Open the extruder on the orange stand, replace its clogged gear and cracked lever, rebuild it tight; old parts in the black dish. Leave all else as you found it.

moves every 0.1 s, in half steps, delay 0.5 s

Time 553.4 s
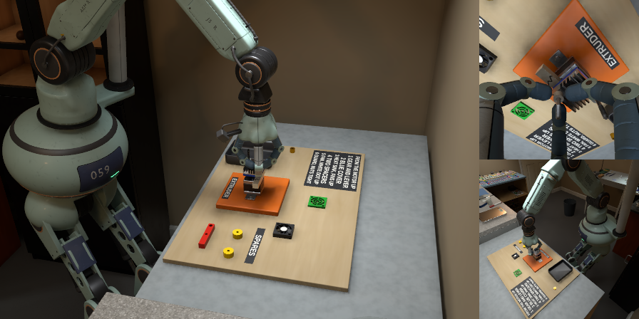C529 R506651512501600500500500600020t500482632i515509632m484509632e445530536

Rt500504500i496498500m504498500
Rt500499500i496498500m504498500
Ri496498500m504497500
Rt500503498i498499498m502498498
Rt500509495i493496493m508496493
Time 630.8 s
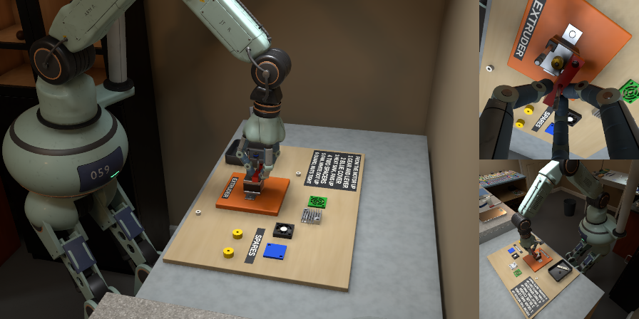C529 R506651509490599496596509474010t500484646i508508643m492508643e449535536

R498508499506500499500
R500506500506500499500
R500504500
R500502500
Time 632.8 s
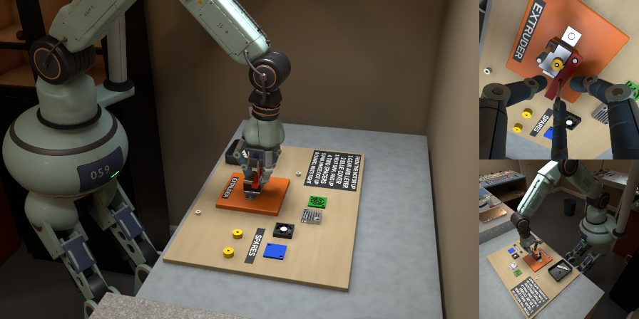C529 R506650509491600501596509474032t500475647i520512646m480512646e449535535

R500482500
hold
hold
hold
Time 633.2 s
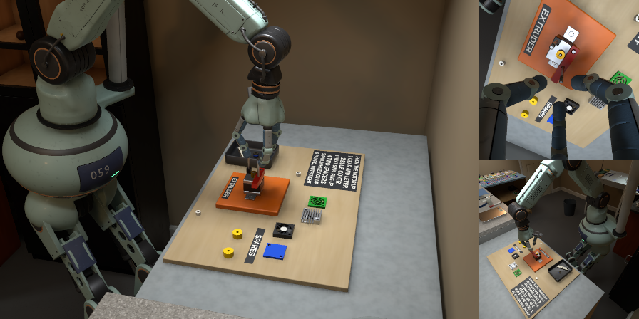C529 R506638510491600501596509474035t500475647i522512646m478513647e444530537

Rt500497501i503502501m498502501
Rt500484504i514508504m486508504
Rt500464504i531518504m469518504
Rt500456501i541524500m459524500
Rt500463496i535520496m465520495
Rt500477495i521512495
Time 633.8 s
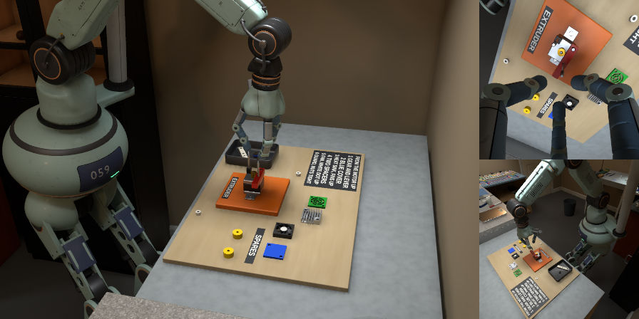C529 R506634510491600501596509474035t500475647i522512646m478513647e442528537

Rm491505497
hold
hold
hold
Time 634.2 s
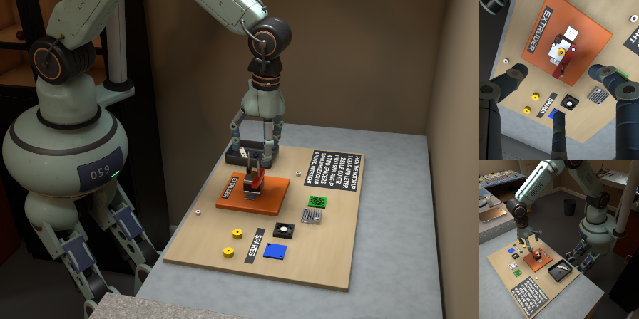C529 R506634510491600501596509474101t500440652i550529652m450529652e443528537

R501494491501490498500t500513500i490494500m511494500
R504490479504480498500t500513500
R506496461504468498500t500511499i491495499m509495499
R508504446504456498500t500507499i491495499m508495499
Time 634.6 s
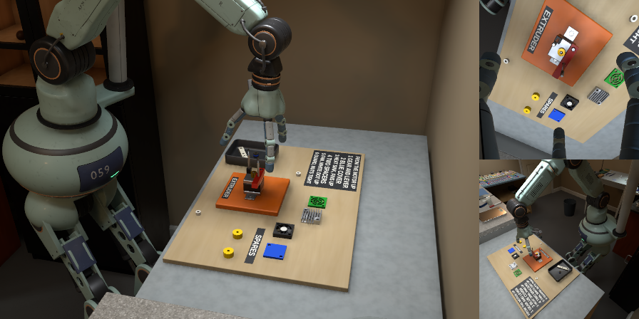C529 R506634510491600501596509474142t500418647i571541647m429541647e443528537

R512514429506444494500t500506500i490495500m509495500
R511524419506434494500t500505500i489494500m510494500
R512532413504426493500t500505500i489494500m510494500
R512538413504422490500t500507500i490494500m510494500
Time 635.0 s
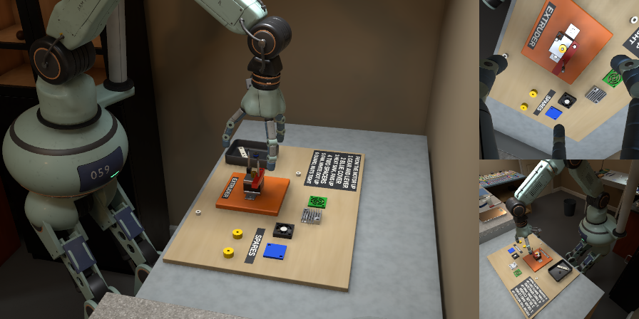C529 R506633507492600502598509482128t500428647i563536647m438536648e442528536

R512546418504422490500t500508500i490494499m510494500
R511554419503422492500t500509500i490494495m510494497
R512560429500428493500t500509500i490494491m510494492
R510566440500434493500t500509500i494496494m508496492
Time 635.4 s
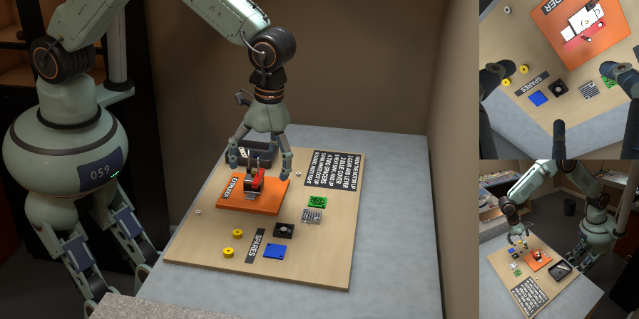C529 R508636492494600502597505523106t500436647i551530647m448530647e445534529

R507566455500446493500t500511496i496497494m504498494
R504560472499462494500t500512492i498499497m503499496
R501548487499474497500t500509493i498499498m502499498
R500534496499484497500t500503502i495498498m505497497
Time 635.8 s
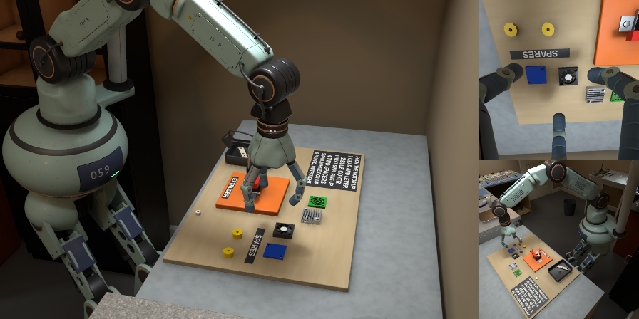C529 R511646474498600503568499574080t500446647i538522645m460523646e449546518

R501518498t500498503i500501500m500500499
R500506500500498500500t500502496i501501500m499500500
Rt500503496i498499499m502499499
Rt500501497i501500501m499500501
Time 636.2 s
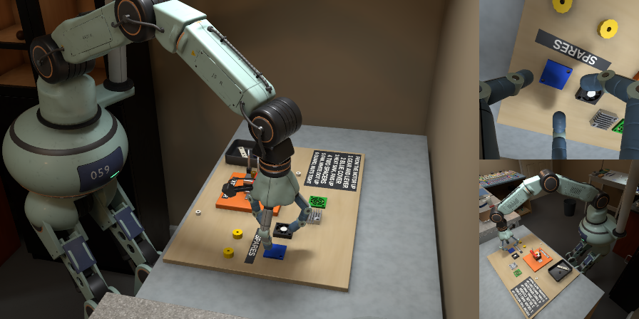C529 R513660463501600503532496595059t500460643i531517637m469518637e452559511

R500502500t500500498i501500500
R497512501t500501498i502501501m498501501
R497522501498502499500
R500524500
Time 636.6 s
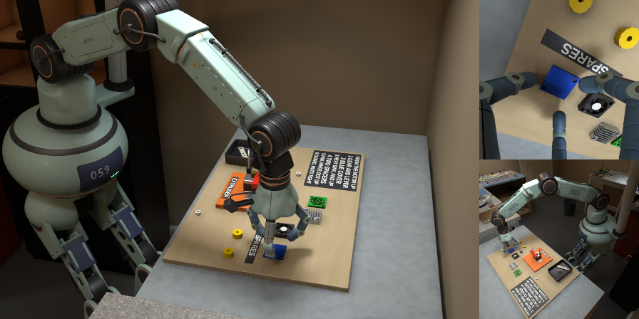C529 R513665463502600503525496597054t500463641i529517636m471517636e452562510

R499522502
hold
R500504500
hold
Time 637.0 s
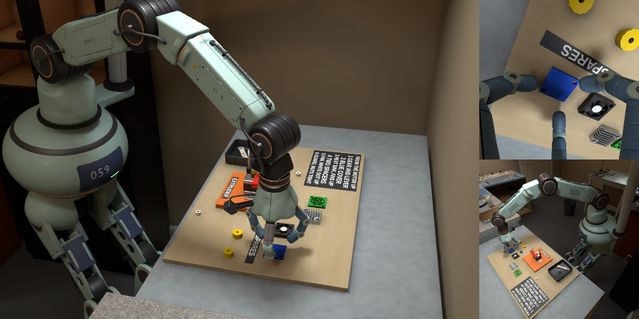C529 R513666463502600503525496597053t500465637i530517636m470517636e452563510

hold
R500504500t500503497i495497496m505497496
R500508500t500512496i490494496m510494496
R500508500m510494497
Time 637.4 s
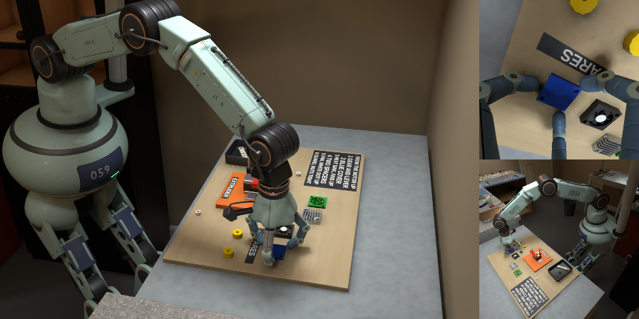C529 R513670463502600503526497597053t500465637i530518636m470517636e453564509

Ri502502500m498502500
Rt500494502i494498497m506498497
Rt500499500i487493493m513494493
Rt500499500i488493494m512494494
Rt500501499
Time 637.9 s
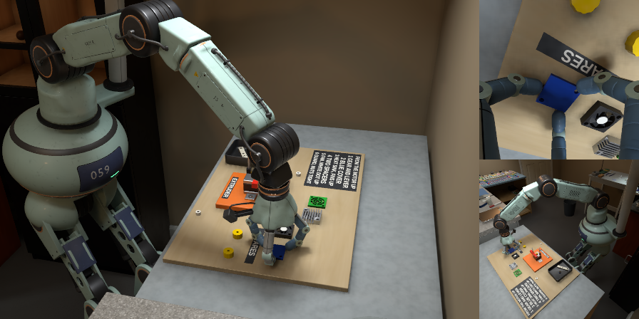C529 R513671463502600503526497597042t500473634i527514634m473514634e453565509

Rt500502499i487497494m513496493
R500500500t500503499i486497494m514496493
R500492500i485497493m515495492
R500484500t500504499
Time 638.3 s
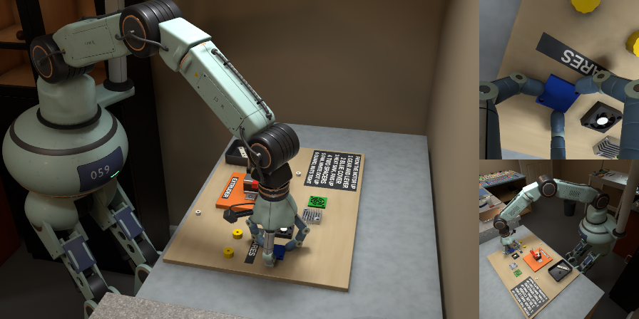C529 R513671463502600503526497597042t500472634i527512633m473513633e453565509

R500476500t500505498i484497492m516494491
R500474500i483496492m517494491
R500482500t500504498i482496491m518495491
hold
Rt500505498i481495490m519495490
Rt500506497i480495489m520495489
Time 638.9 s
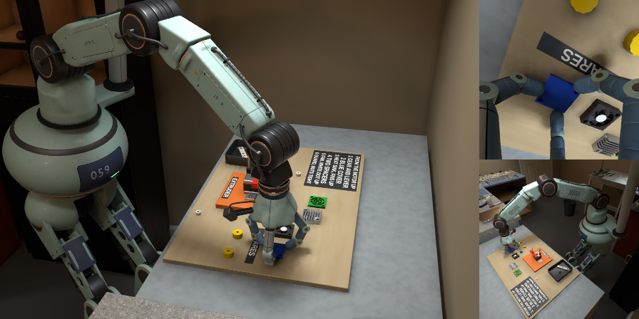C529 R513669463502600503526497597041t500473633i527511633m473512633e453564510

R500496500
R499484502
R498470506
R496456521499500502500
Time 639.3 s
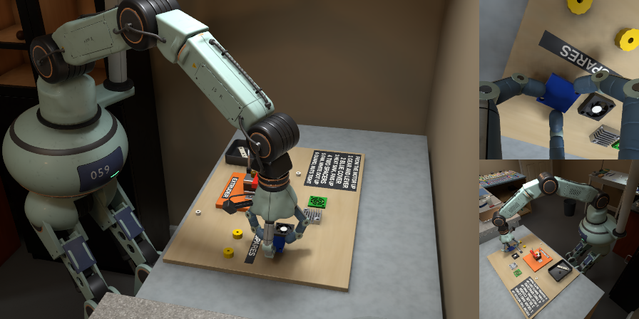C529 R513666463502600503526497597040t500474633i527511633m473511633e452562510

R494442539
R490434560499500502500i479496489
R487436572499500502500
R485442580499500502500
R484450585499498502500t500505498
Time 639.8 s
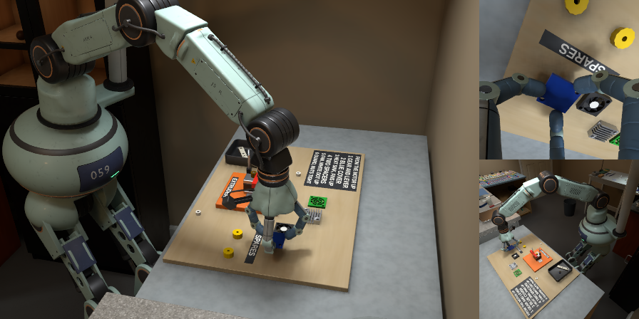C529 R512662463503600503526497597040t500474633i527511633m473511633e451559511

R484456589499498502500m521496490
R483462591499500502500
R483468594499500502500
R483476594499500502500m521496489
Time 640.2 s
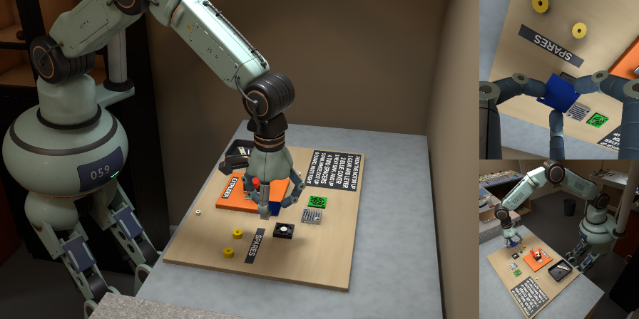C529 R510649476502600501526498597040t500474633i526512633m473511633e448544519

R484490585
R487502572499500502500
R492514547t500504498
R496522526
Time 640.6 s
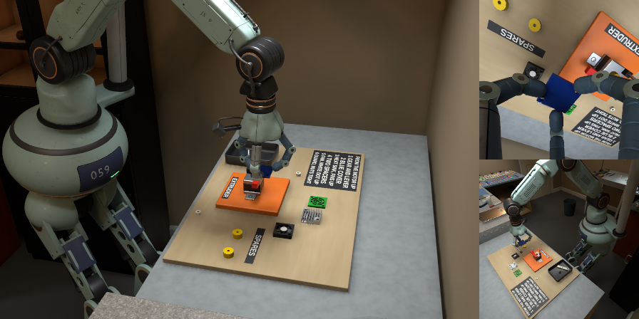C529 R507639495501600499525500597040t500475633i526512633m473511633e442530531

R498516511
R499506502502500501500
hold
R501500498m522496489
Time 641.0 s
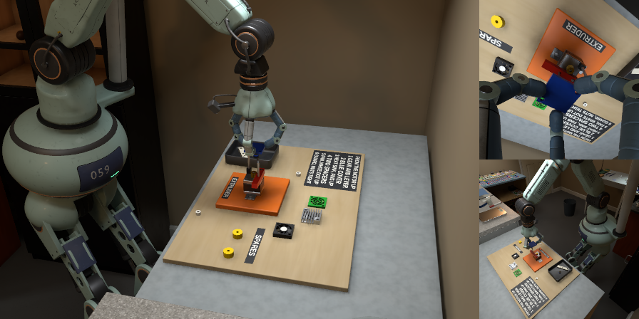C529 R503636514501600498526502597040t500475633i526512633m473512633e437523540

hold
R501504498496502500500
R501510498492504497500
R500510500m522497489
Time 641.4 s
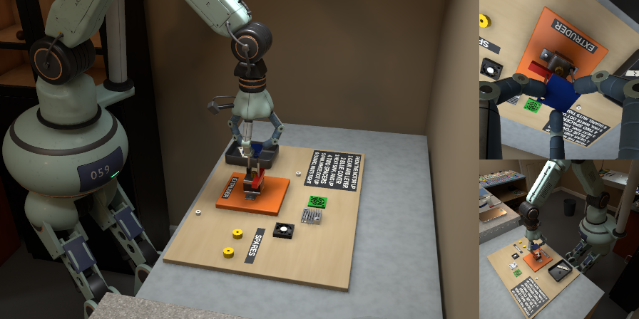C529 R503639517500600498525502597040t500475633i526512633m473512633e438523541

R500506500i479496489
R500506500t500503499
R500506500
R500506500
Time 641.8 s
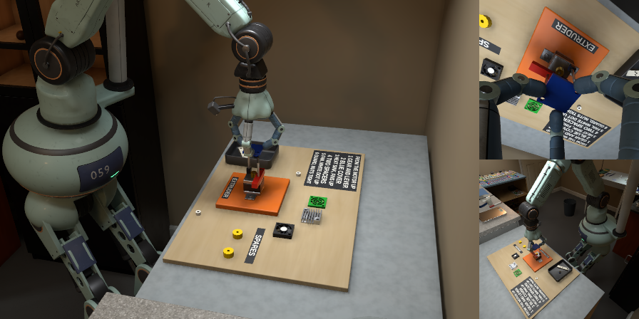C529 R503640517500600497526503597040t500475633i526512633m473512633e438523541

R500504500
hold
hold
hold
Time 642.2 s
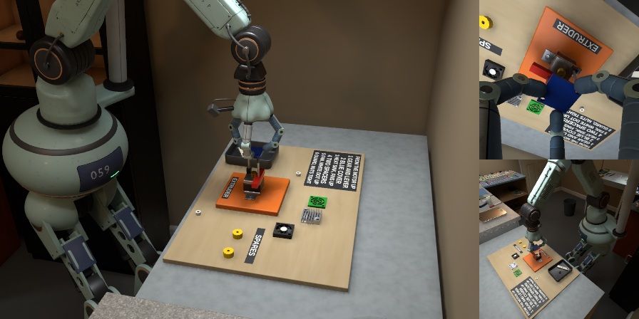C529 R503641517501600495527505596040t500475633i527512633m473512633e439524541

R500502500
R500506500497500501500
R500510500i478497489
R501512503t500502499
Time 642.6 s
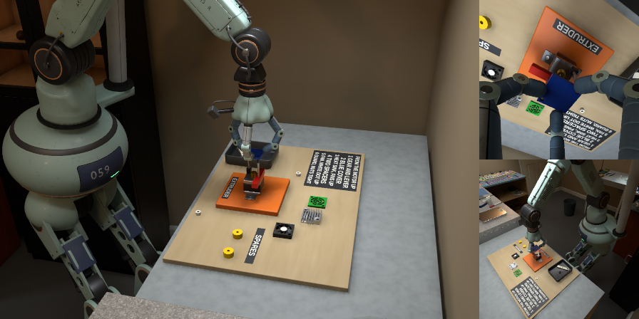C529 R503642517501600495527505596040t500475633i527512633m473512633e439524541

R500512500
R500512500m522497489
R500512500
R500510500i478497488
R500510500
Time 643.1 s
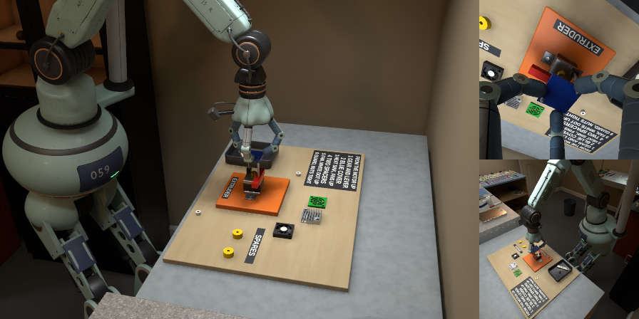C529 R503643517500600494527506596040t500475633i526512633m473512633e440524541

R502510501
R502512501
R500512500m522498489
R500512500t500501499
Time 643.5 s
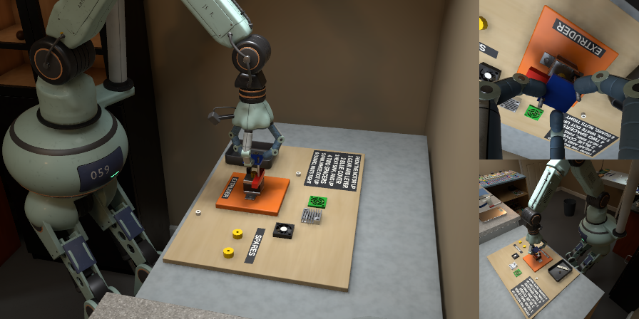C529 R503646517500600494527506596040t500475633i526512633m473512633e441526541

R499512502
R499510502
R502510501
R502512501i477498488
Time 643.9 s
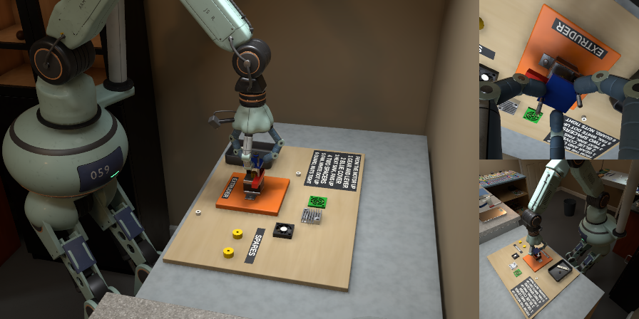C529 R503649517500600494527506596040t500475633i527512633m473512633e442527540

R500512500
R500510500
R500508500m523498489
R500506500
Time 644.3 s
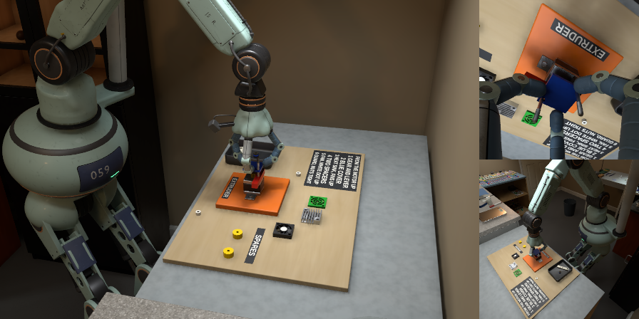C529 R503651517500600494527506596040t500475633i527512633m473512633e443528540

hold
R502502501t500505498i481492489m520492489
Rt500504498
R500502500
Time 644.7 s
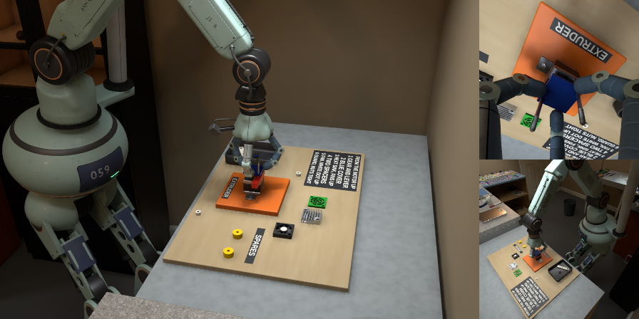C529 R503654517500600494527506596040t500475633i526512633m473512633e445529540

Rm519495489
hold
R500500500t500500501
hold
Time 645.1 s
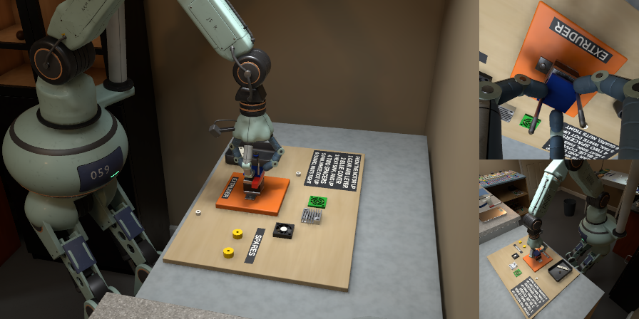C529 R503654517500600494527506596037t500478631i527510633m473510633e445529539

Ri481496490
hold
Rt500500499
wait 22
Ri482496491m518496490
R499498497t500496501i488499495m513499495
Rt500489504i498505501m503504500
R499496497t500487505i504508504m496508503
R500484500i504509504m496509504
R500468500i504507503m496507503
R500452500i502503501m498503501
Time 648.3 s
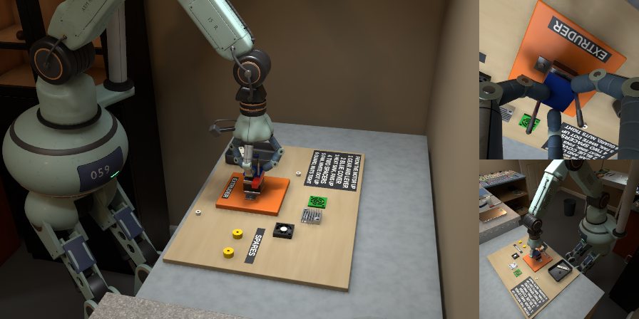C529 R503654517500600494527506596035t500479630i527508632m473508633e445529540

R500442500
R503438499i500499499m500499499
R509446494502500501500
R528462478
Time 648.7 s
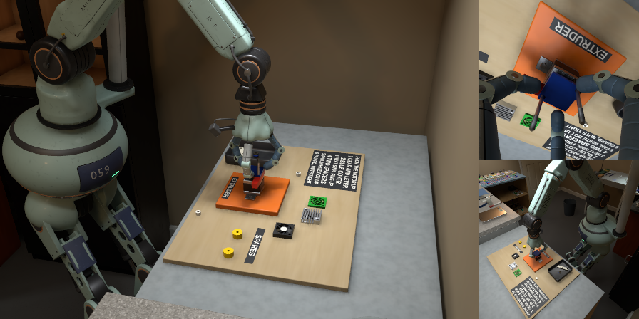C529 R503653517501600494527506596050t500467635i529515636m471515635e444528540

R549478460504500500500
R564502448506498499500
R575520438506498499500
R576538439506500499500
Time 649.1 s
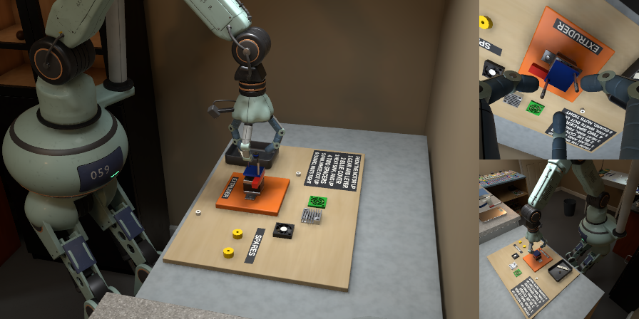C529 R503640517501600494527506596054t500466636i531518637m469518636e439523542

R572552442504500498500
R563564450504498498500
R554576456504498498500
R539580468504500498500
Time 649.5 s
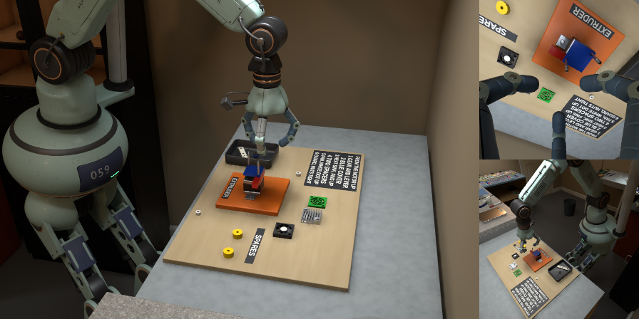C529 R513635509501600497527503596053t500466636i530517636m470517636e443528538

R526576478
R514560490
R505542496499500497500
R501520498
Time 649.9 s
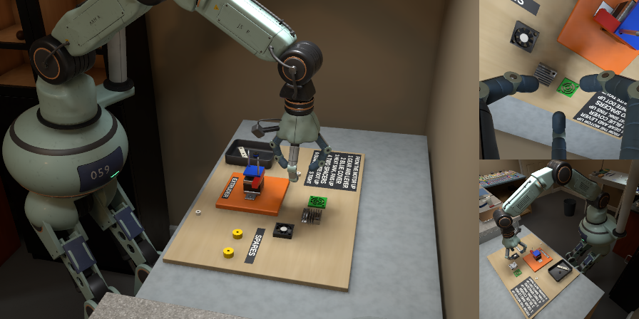C529 R528646497501600501526499597053t500466636i530517636m470517636e456547529

R500506500
hold
hold
R502508501
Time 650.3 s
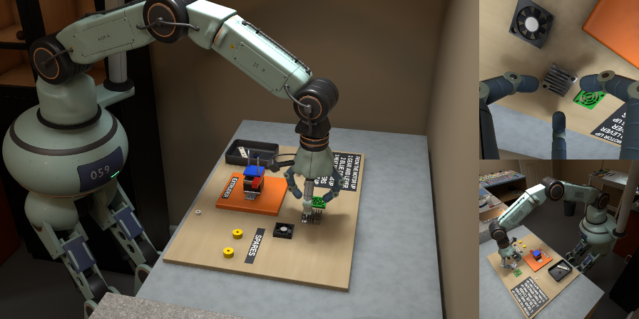C529 R534660492501600503525497597053t500466636i530517636m470517636e463563525

R501516503502498501500
R501520503
R500518500500500500500
R500516500
R500514500
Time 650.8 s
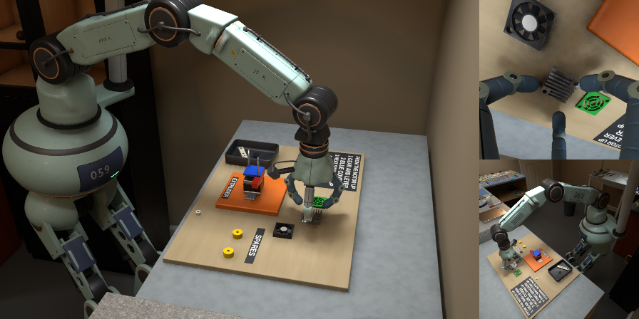C529 R535664492502600503525497597053t500466636i530517636m470517636e463565525

hold
hold
hold
R500504500t500503498i495497497m505497497
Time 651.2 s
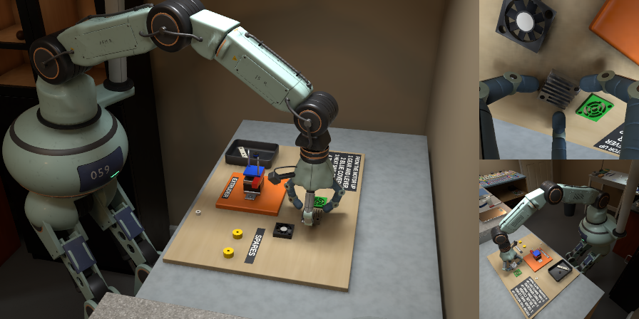C529 R535668492502600503525496597053t500466636i530517636m470517636e464567524

R500506500t500512497i489494497m511494497
hold
R500502500i502502500m498502500
Rt500498500i495499497m505499497
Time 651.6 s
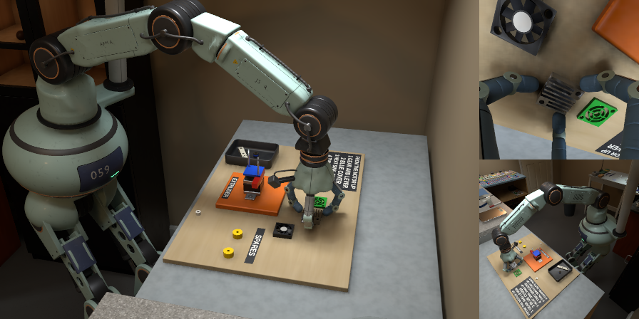C529 R535670492502600503525496597053t500466636i530517636m470517636e464568524

Rt500502498i488494493m512494493
Rt500505496i482490490m518490490
Rt500507496i484492492m516492492
Ri484494492m516494492
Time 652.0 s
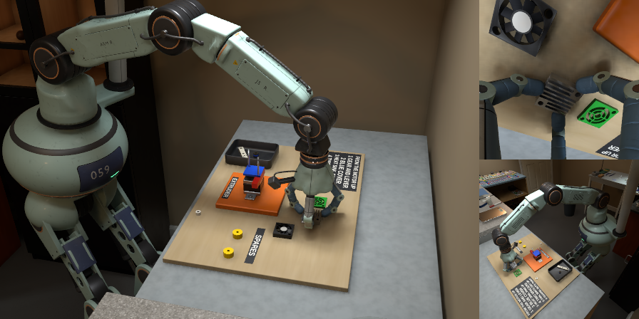C529 R535671492502600503525496597043t500473634i527514635m473514635e464569524

R500498500t500505498i484496492m516496492
R500492500
R500484500i483496492
R500476500m517496492
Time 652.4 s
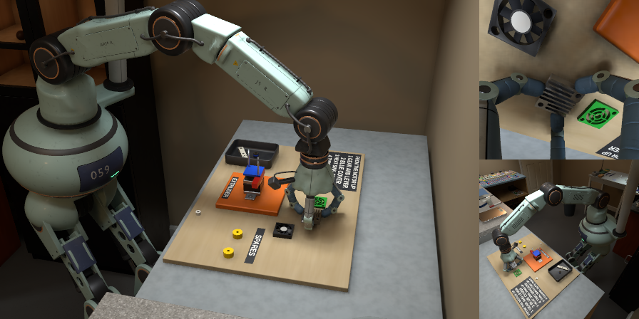C529 R535671492502600503525496597041t500474633i527512633m473512633e464569524

R500472500
R500482500
R500494500
Ri483497492m517497492
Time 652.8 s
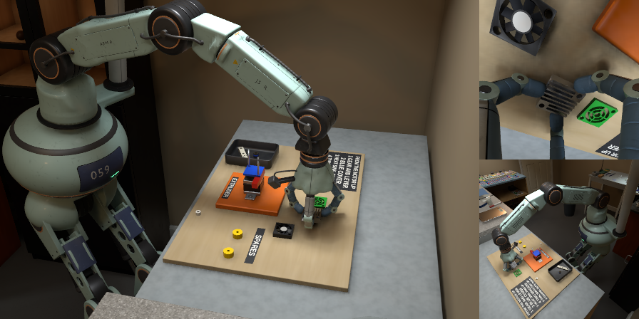C529 R535670492502600503525496597040t500474632i527512633m473512633e464569524

hold
R500498500
R499486502
R495468504t500504499
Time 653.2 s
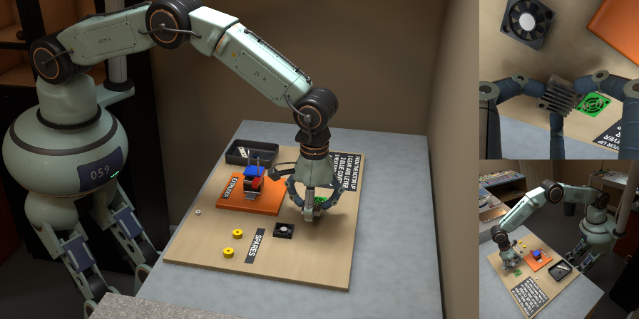C529 R535665492502600503525496597040t500474632i527512633m473512633e463566525

R486448510i482497492m518497492
R477434518
R462424530502502501500
R448426541m518497491
R438432546
R433440550502502501500
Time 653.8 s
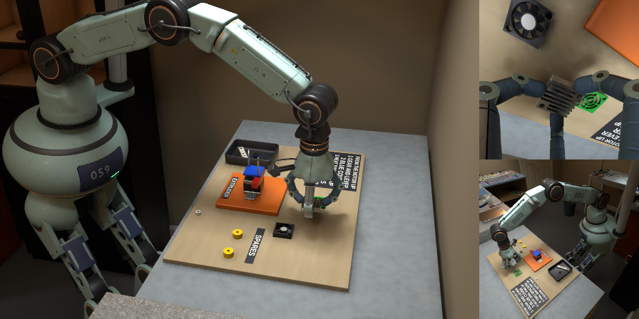C529 R535662492502600503525496597040t500475632i527512633m473512633e463563525

R429450557i482497491
R426464557
R433484550503500502500
R446504541t500503499
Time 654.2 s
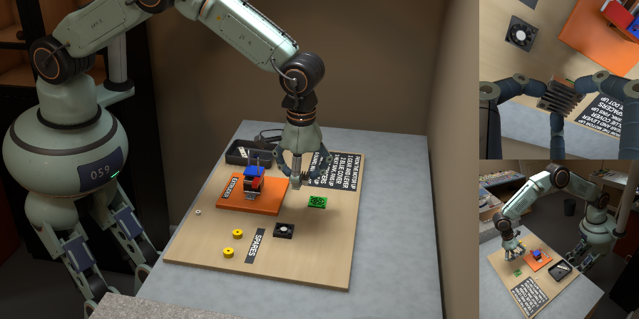C529 R527647499502600504526496597040t500475633i527512633m473512633e455545529

R466520528502500501500
R484526514
R495518504
R497506501
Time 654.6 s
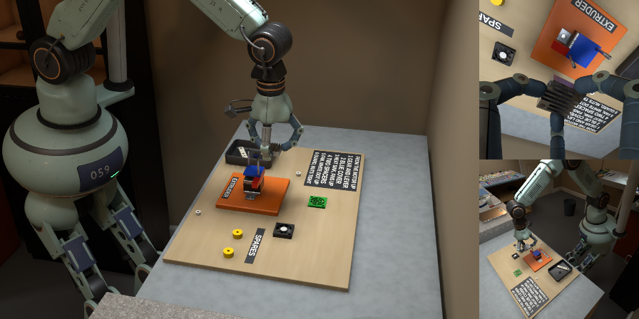C529 R511636510502600504527496596040t500475633i527512633m473512633e442527537

Rm519498491
hold
hold
R501504498501500498500t500502499
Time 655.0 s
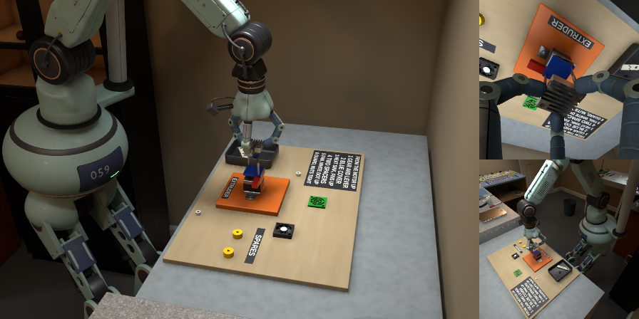C529 R503639517502600505527495596040t500475633i527512633m473512633e438523539

R501508498499500497500i481498491
R501510498499500497500
R500508500
R500504500
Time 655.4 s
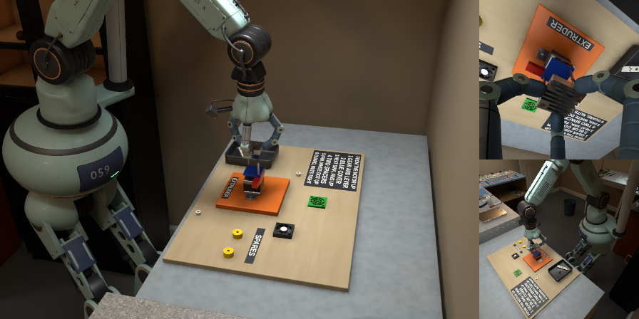C529 R503640517502600505527494596040t500475633i527512633m474513633e438524539

R502504501
R502504501
R500504500
hold
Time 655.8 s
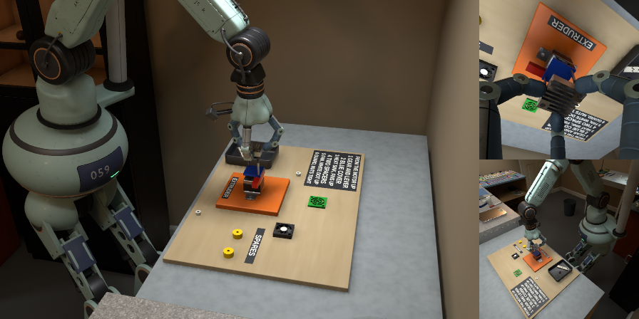C529 R503641517503600505527494596040t500475633i527513633m474513633e438524539

Rt500501500
hold
hold
R502502501
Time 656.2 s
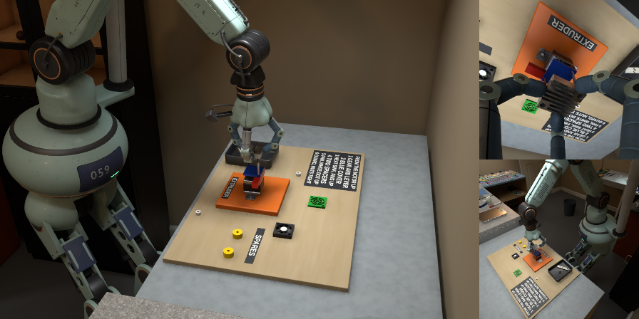C529 R503642517503600505527494596040t500475633i527513633m474513633e439524539

R502506501
R500510500
R499512502i480499491
R499512502
